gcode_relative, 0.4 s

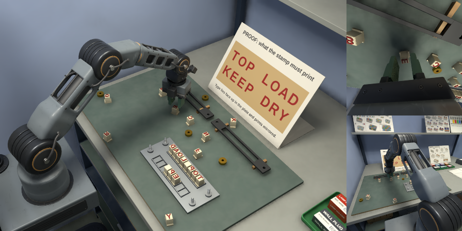R 609 109 66, 0 1 -100, 49 -87 -1, 30. Base. Camera -12 -851 1070, 39 62 -69, 84 -54 0

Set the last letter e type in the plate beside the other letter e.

G91 G1 X0.1 Y0.0 Z-20.6
